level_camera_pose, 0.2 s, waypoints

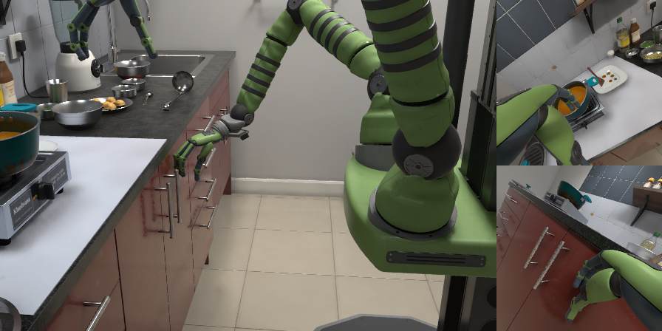R -182 637 1538, -38 90 -23, -76 -45 -47, 40, tips 15 13 147, 23 68 144, 6 68 144. L -254 182 1055, 0 100 0, 99 0 -11, 118, tips 15 27 141, 23 -110 144, 6 -110 144. Camera 1363, 0 37 93, 100 1 0
R454659635462590477424455453040t500500500i500500500m500500500 L436546514500600500599500489118t500500500i500500500m500500500

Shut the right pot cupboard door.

R452659634462589477424455454040
